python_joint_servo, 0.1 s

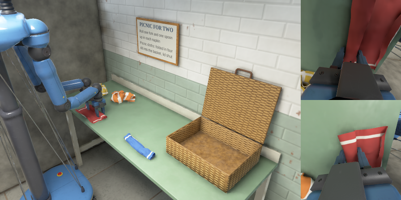R joints -20 4 89 0 -93 110, 436 -85 837, 0 0 -100, -100 0 0, 40. L joints -22 5 88 0 -93 -67, 437 68 837, 0 -1 -100, -100 -1 0, 41. Torso joints 775. Base. Camera -270 -1525 1772, 57 67 -47, 75 -66 -3
right.servo_j([-0.351, 0.065, 1.560, 0.000, -1.626, 1.922])
right.gripper.move(0.040)
left.servo_j([-0.390, 0.079, 1.542, 0.003, -1.617, -1.172])
left.gripper.move(0.041)
torso.move(0.775)
base.move(0.000, 0.000, 0.000)

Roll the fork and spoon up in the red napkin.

right.servo_j([-0.351, 0.066, 1.558, 0.000, -1.625, 1.922])
right.gripper.move(0.037)
left.servo_j([-0.390, 0.079, 1.545, 0.003, -1.620, -1.172])
left.gripper.move(0.038)
